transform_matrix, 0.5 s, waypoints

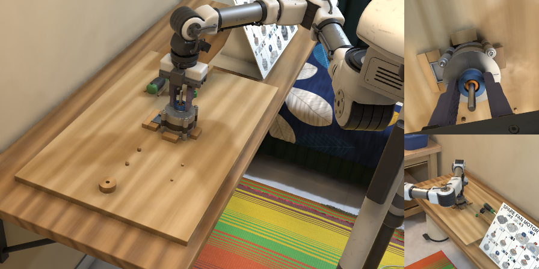R 673 68 106, 0 0 -100, -97 -26 0, 32. Base. Camera -33 1008 898, 44 -66 -60, -79 -61 9
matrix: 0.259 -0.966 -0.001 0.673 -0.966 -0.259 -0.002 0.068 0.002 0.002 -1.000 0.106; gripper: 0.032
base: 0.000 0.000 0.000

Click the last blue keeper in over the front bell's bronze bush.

matrix: 0.259 -0.966 0.001 0.673 -0.966 -0.259 -0.001 0.068 0.001 0.000 -1.000 0.106; gripper: 0.047
